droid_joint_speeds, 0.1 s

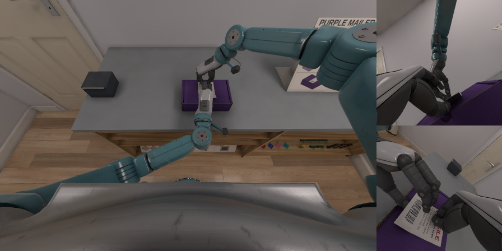R joints 99 21 -109 63 122 -49 -51, 593 -79 837, -1 -10 -99, 17 98 -10, 0, tips 12 44 122, 21 45 123, 3 47 123. L joints 30 -1 -66 88 105 62 -87, 530 -84 857, 84 -15 -52, -53 -7 -84, 32, tips 15 -20 124, 21 -67 125, 4 -67 125. Torso joints 244. Base. Head 0 63. Camera 156 0 1278, 45 0 -89, 0 -100 0

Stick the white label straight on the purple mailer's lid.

[0.01, 0.01, -0.01, 0.03, -0.01, 0.01, 0.02, 1.00, 0.000, 0.000, 0.000, 0.000, 0.000, 0.000, 0.000, 0.000, 0.000, -0.07, 0.03, -0.03, 0.11, -0.04, 0.04, -0.05, 0.67, 0.000, -0.011, 0.002, 0.000, 0.000, 0.000, 0.000, 0.000, 0.000, 0.000, 0.000, 0.000, 0.00, 0.00, 0.00]
